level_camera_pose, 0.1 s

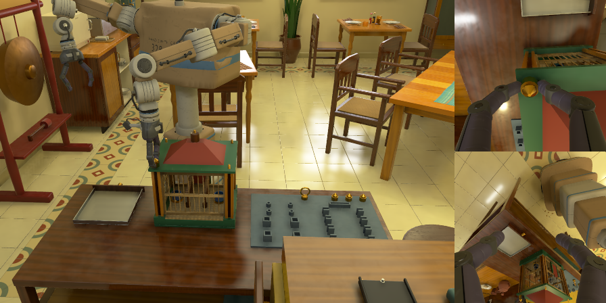R -613 495 1532, 17 97 -18, 73 0 68, 69, tips 0 -43 146, 0 42 147. L -239 603 1080, 0 100 0, 7 0 100, 18, tips 0 16 146, 0 -18 146. Base. Camera 854, 0 47 88, 100 1 0
R347624633517597482573500568069t500500500i500500500 L440651520500600500507500600018t500500500i500500500 B500500500

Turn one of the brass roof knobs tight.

L441651520501600500523500597003t500489496i500515494
